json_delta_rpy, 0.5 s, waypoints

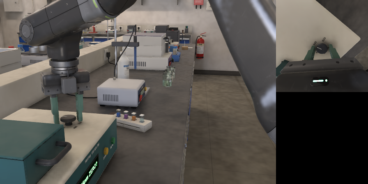R 330 540 988, 0 0 -100, 62 -79 0, 48. Camera -296 226 1250, 94 20 -27, 21 -98 0

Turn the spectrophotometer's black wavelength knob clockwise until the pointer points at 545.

{"arm": {"position": {"x": 0.9, "y": 0.0, "z": 12.4}, "rotation": {"roll": -0.1, "pitch": 0.0, "yaw": 0.1}, "grip": 0.62}}
